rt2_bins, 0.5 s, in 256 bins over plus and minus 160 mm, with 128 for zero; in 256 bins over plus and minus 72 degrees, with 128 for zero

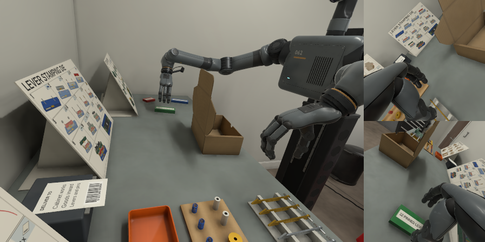R 606 -398 79, 1 0 -100, 33 94 1, 67, tips 17 5 124, 27 88 125, 6 89 124, -16 89 121. L 507 293 156, 1 0 -100, -91 42 -1, 57, tips 17 -10 124, 27 -83 125, 6 -83 125, -16 -84 121. Base. Camera 898 576 369, -35 -86 -38, -94 33 11

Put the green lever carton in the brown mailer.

0 128 128 96 128 128 128 78 128 128 128 128 128 128 128 128 128 128 128 128 128 128 128 128 128 128 103 128 128 128 128 128 128 128 128 128 128 128 128 128 128 128
